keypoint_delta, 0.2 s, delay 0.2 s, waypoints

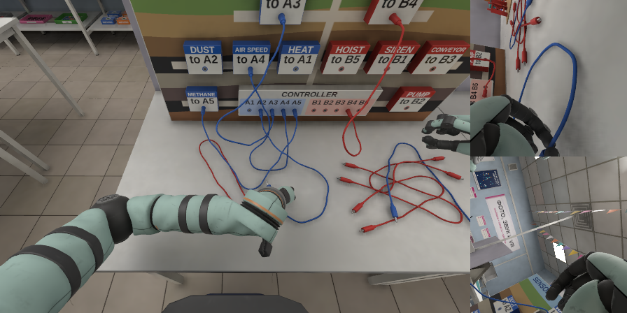R 307 247 230, -68 50 54, -61 -79 -4, 7, tips 15 26 90, 15 54 91, 5 36 62. L 97 492 233, -21 86 46, -91 0 -41, 0, tips 15 -33 90, 17 -46 91, 6 -36 58. Base. Head 0 41. Camera 506, 0 80 60, 100 0 0

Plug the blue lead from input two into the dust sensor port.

R500500499498496500503503501t500501499i500500500m500500500 L501437499495500499503500503t501496498i500504498m500499495 B500500500 E501500
